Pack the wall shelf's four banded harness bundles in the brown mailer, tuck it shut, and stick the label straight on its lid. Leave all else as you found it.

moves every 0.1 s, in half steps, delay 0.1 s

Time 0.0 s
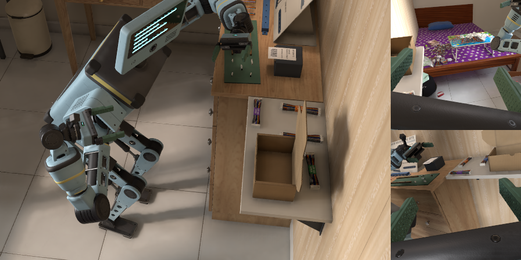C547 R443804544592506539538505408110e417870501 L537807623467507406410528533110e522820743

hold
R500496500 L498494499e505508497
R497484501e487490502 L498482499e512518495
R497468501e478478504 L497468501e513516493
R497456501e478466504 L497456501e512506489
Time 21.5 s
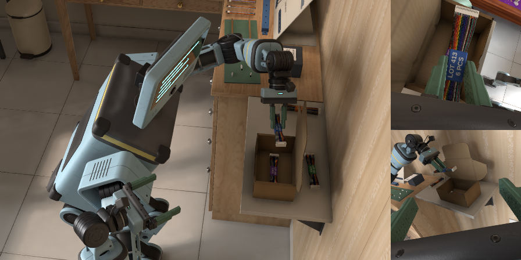C547 R486775451583506556555505417110e459845404 L574808537500579438400499498023e541800631

L493590441507520498500
L495560469503510499500
L499520491
hold
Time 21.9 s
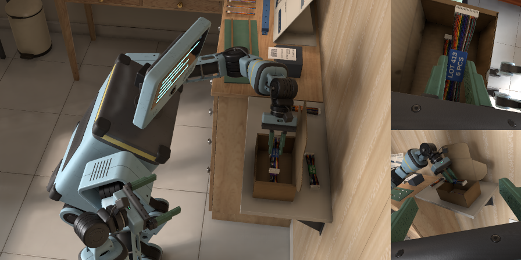C547 R486775451583506556555505417110e459845404 L572825524492583444401500514023e545806619

hold
L503518503
L507540504
L507558504
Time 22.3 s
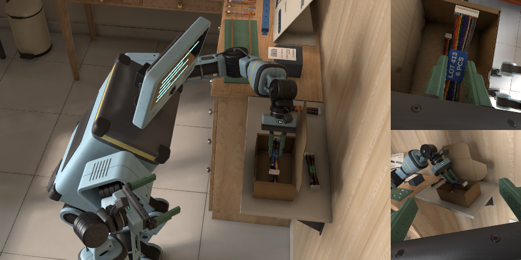C547 R486775451583506556556505417110e459845404 L572828524492583444401500514023e545807620

L507564504
L505562504
L501552503
L499538502
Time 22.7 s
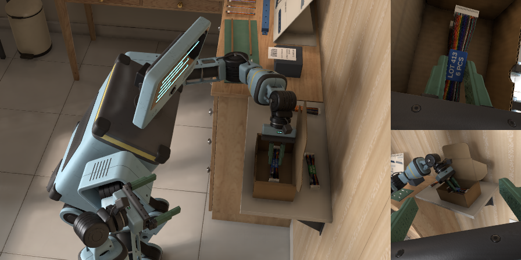C547 R486775451583506556556505417110e459845404 L574841525492583444401500514023e545814622

L502524501
L500514500
L500508500500500500519
hold
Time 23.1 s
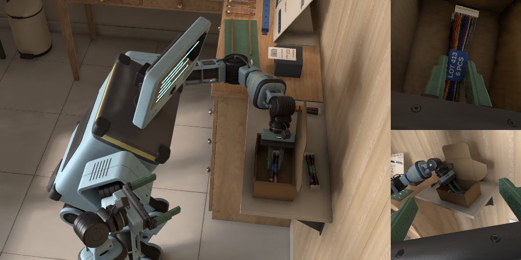C547 R486775451583506556556505417110e459845404 L574846525492583444401500514025e545818623

hold
hold
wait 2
L502462520500488494500e494470527
L506426542499474489500
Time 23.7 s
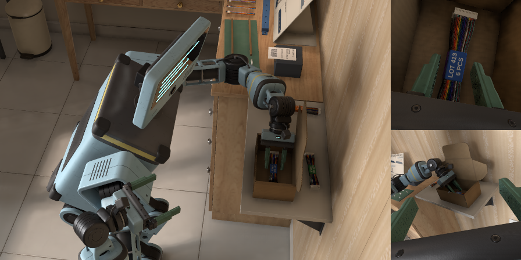C547 R486775451583506556555505417110e459845404 L574846525493583444401500513042e545818623

L511416566496462486500
L514428582496452486500
L520438596499446491500
L523448601498444499504
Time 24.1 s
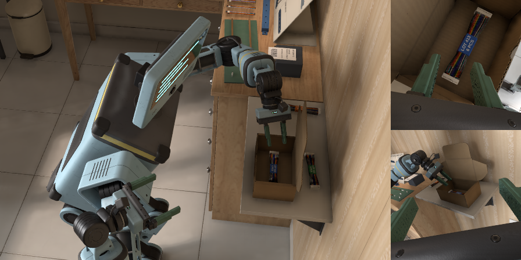C547 R486775451583506556556505417110e459845404 L576828541520581445402510481042e540808638

L527462607497446503500
L532472611494448505500
L536484614494446500500e452494567
L540494613493446496500e451498562
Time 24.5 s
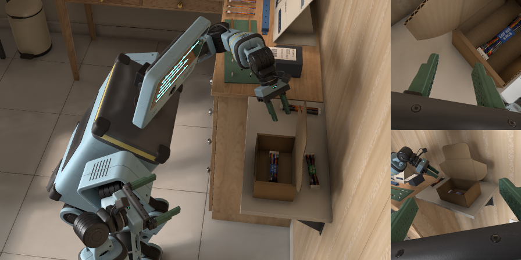C547 R486775451583506556556505417110e459845404 L583820565540580454419507442046e531804653

L545508611494446494500e456510553
L548522607495446496500e464514541
L552542600494446500500e471518533
L555554593493448502500
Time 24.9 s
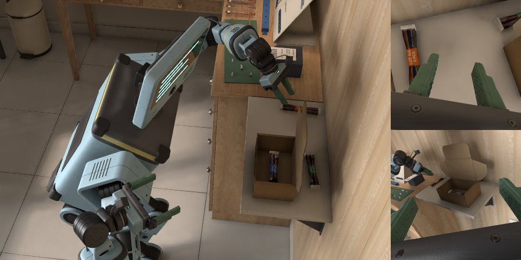C547 R486775451583506556556505417110e459845404 L593823589558576470449505414046e521805665

L556570574495454503500
L554574557495464503500
L533548529497480503500
L512516510
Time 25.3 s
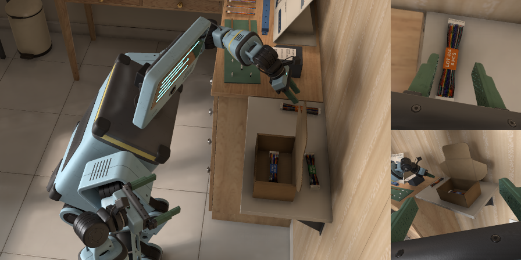C547 R486775451583506556555505417110e459845404 L605838604563577486478500402046e519811668

L501500498
hold
hold
hold
L509522497
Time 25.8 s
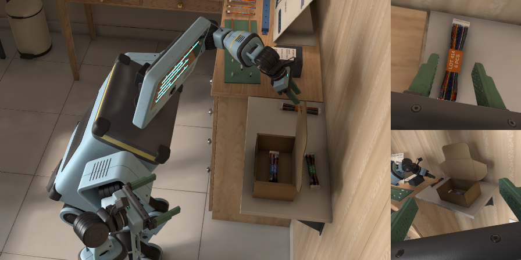C547 R486775451583506556555505417110e459845404 L605838605563577486479500402046e520812668

L519544493
L521550494
L518540495
L512530495
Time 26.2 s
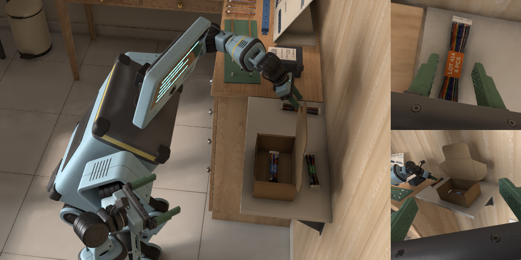C547 R486775451583506556555505417110e459845404 L608844604562577487479500402046e521815666

L509522497501498498460
L506512500501498498460
L502506501500500500460
L500502500500500500472
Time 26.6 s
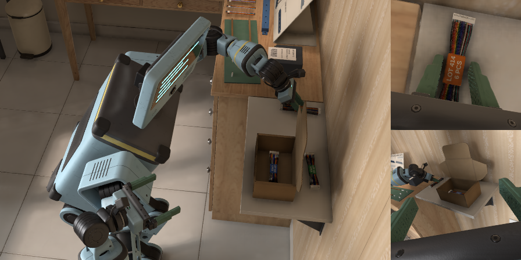C547 R486775451583506556555505417110e459845404 L611851603563577487480500402028e523817665

hold
hold
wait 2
L482472490499510504500e494482506
L462442480500522506500
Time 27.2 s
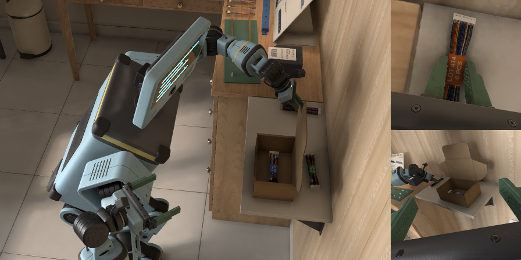C547 R486775451583506556555505417110e459845404 L611851603563576487480500402023e523817665

L444426464501534509500
L432430449501542511500
L426434441500548513500
L424438434502552513500
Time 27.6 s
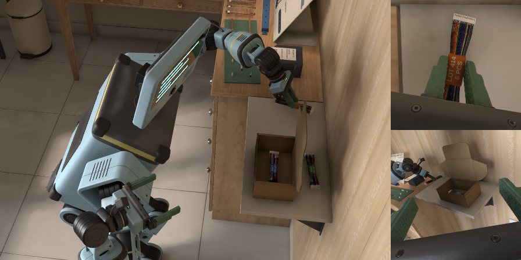C547 R486775451583506556556505417110e459845404 L599837595554580474457499410023e521811667

L427442425500554513500
Re502500501 L433446420500552513500e527472469
L442450412499550510500e535474456
L450454405498546508500e540476446
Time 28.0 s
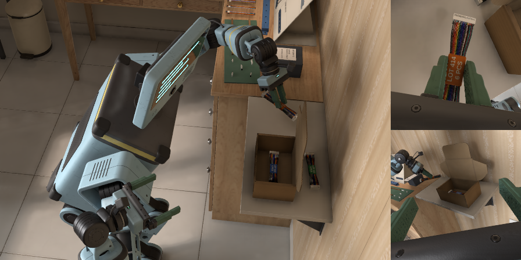C547 R486775451583506556556505417110e459845404 L583824580532585458426495433023e524805662

L461462398496544505500
L471470392493542502500
L480480389492544498500
L487488389492544493500
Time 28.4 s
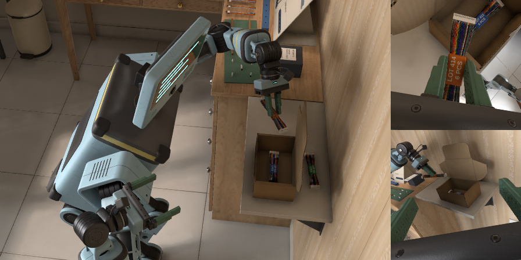C547 R486775451583506556555505417110e459845404 L574816558513584448408490462023e534801648

L492500391488546490500
L496516394487548488500e530518424
L500544406487544489500
L500558427488534490500
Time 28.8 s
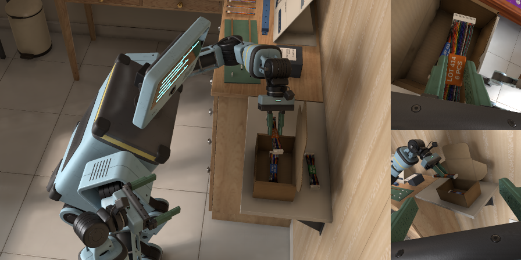C547 R486775451583506556555505417110e459845404 L572816534498580440400495497023e542804630

L500544460494518494500
hold
L500500500
L500500500500500500500
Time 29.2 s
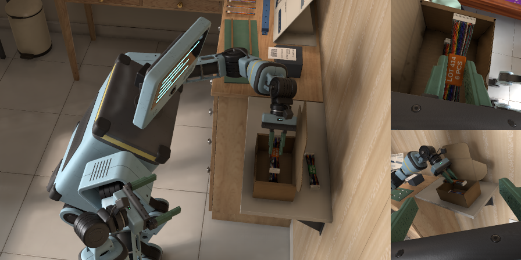C547 R486775451583506556555505417110e459845404 L572824523491577437401500514023e545810623

L500500500
L502506501
L506536502
L508566500
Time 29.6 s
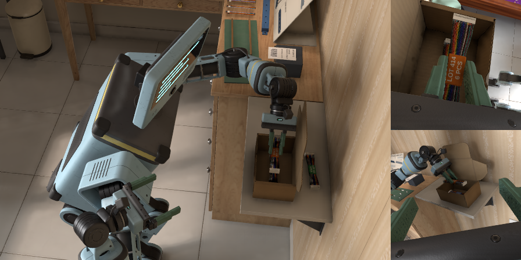C547 R486775451583506556555505417110e459845404 L572825523491577437401500514023e545810623

L506568500
L504554501
L502540501
L500528500
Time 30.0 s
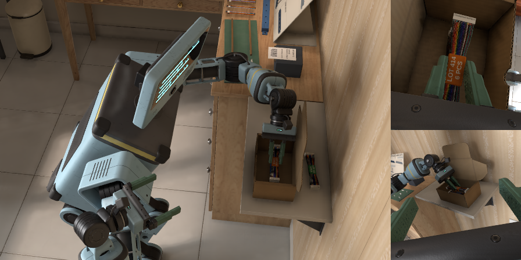C547 R486775451583506556556505417110e459845404 L574838524491577436401500514023e545817624

L500514500
L500506500500500500519
L500502500
hold
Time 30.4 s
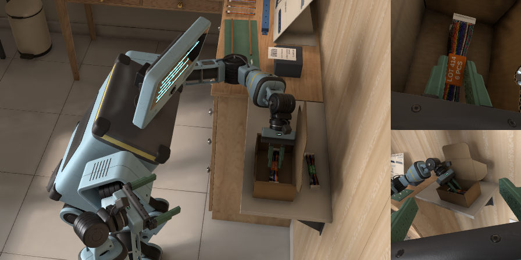C547 R486775451583506556556505417110e459845404 L574842523491577437401500514025e544819625

hold
hold
hold
L495458517497498497500
L488416538492498493500
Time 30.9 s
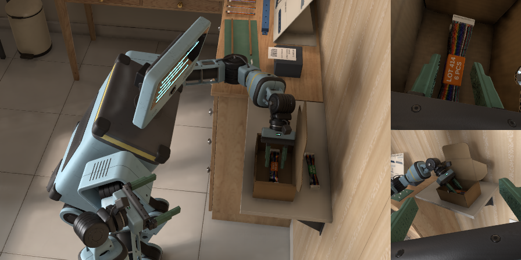C547 R486775451583506556555505417110e459845404 L574842523491577437401500514042e544820625

L483404560488496492500
L485410573488496490500
L496418585490496491500e468470576
L509426593492494493500
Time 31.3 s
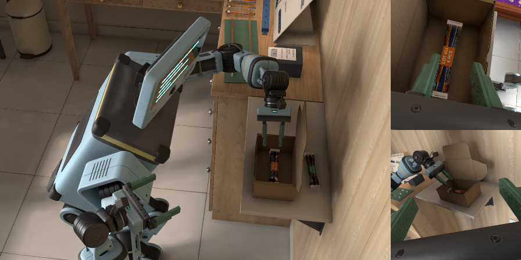C547 R486775451583506556556505417110e459845404 L571823536498572431401507510042e541814637

L524440598497494497500
L538450598503494499519
L558462596506496500500
L572478590508496502500
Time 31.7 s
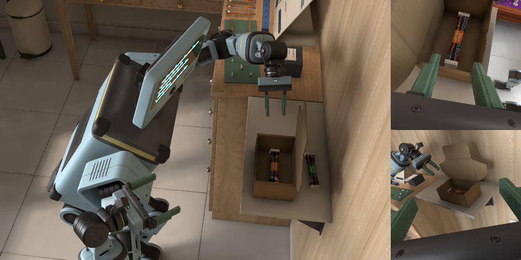C547 R486775451583506556556505417110e459845404 L576809557504570429401511505049e534809650

L588502574508498502500
L598524554506500502500
L600548521501504503500
L596564488497506503500
